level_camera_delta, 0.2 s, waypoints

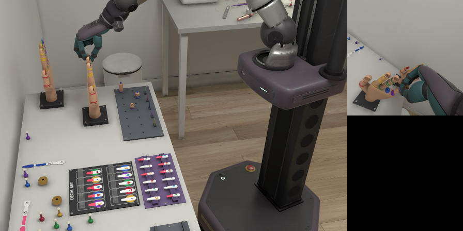R -270 649 1222, -12 99 8, -98 -11 -13, 0, tips 16 40 124, 23 49 124, 6 61 126, -10 43 56, -22 41 51. Base. Camera 1629, 1 58 81, 100 -1 0

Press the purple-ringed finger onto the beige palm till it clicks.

R502499500499495502500t498509497i500499499m500490496r500499500l500500500
